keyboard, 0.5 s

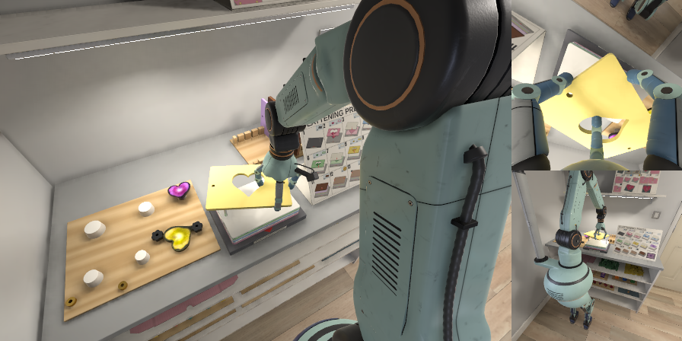R 62 541 436, 0 100 0, -89 0 -45, 87, tips 0 -46 146, 47 27 147, -47 27 147. Base. Head -27 46. Camera 1561, 0 72 69, 100 0 0

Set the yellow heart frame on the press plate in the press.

> d22 f7 w33 q21 x15 index -1 0 -1
